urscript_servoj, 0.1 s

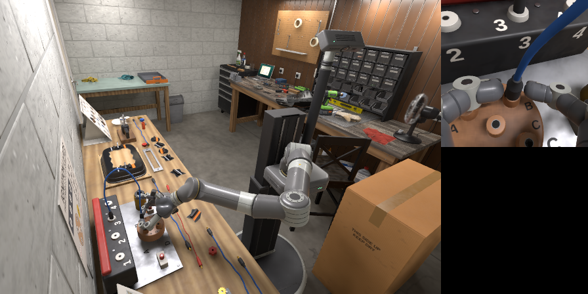R joints 35 89 -82 105 127 48 11, 21 -760 95, -21 -82 -54, -98 21 6, 21, tips 0 -24 157, 30 103 173, 0 20 159, -30 103 173. Torso joints 791. Base. Camera 789 -747 867, -79 36 -49, 38 92 5
servoj([0.6156, 1.5476, -1.4306, 1.8360, 2.2119, 0.8409, 0.1971])
rq_move(220)
set_thumb([0.000, -0.024, 0.157])
set_index([0.030, 0.103, 0.173])
set_middle([0.000, 0.020, 0.159])
set_ring([-0.030, 0.103, 0.173])
set_torso([0.791])
set_base([0.000, 0.000, 0.0000])

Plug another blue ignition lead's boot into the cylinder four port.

servoj([0.5935, 1.5436, -1.4340, 1.8699, 2.2145, 0.8524, 0.1840])
rq_move(214)
set_thumb([0.000, -0.024, 0.158])
set_index([0.030, 0.119, 0.162])
set_middle([0.000, 0.023, 0.159])
set_ring([-0.030, 0.118, 0.163])
set_base([0.000, 0.000, -0.0004])
